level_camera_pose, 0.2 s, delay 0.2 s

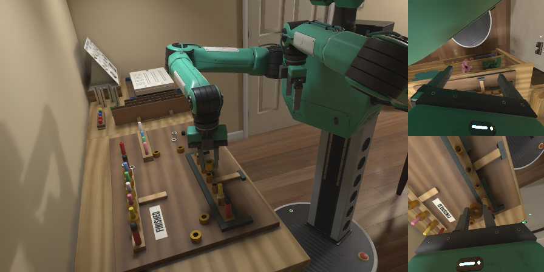R -22 496 696, -1 100 0, 100 1 0, 30. L 266 384 881, 1 100 1, -6 1 -100, 110. Base. Camera 678, -4 50 87, 100 8 0
R494624424499600500600501500030 L567596470501600501494501400110 B500500500

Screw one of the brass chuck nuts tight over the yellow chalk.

R502628416499600499600501510021
